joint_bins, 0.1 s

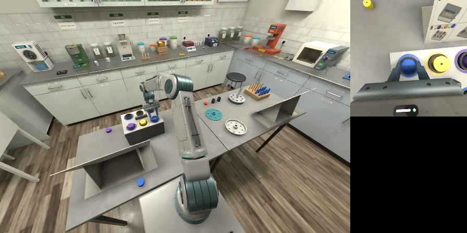R joints 17 52 29 75 -20 80 15, 602 -1 1015, -36 0 -93, 1 100 0, 40. Torso joints 609. Base. Camera -3 116 1623, 64 -30 -71, -42 -91 0

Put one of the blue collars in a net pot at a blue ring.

128 128 128 128 128 128 128 127 128 128 128 128
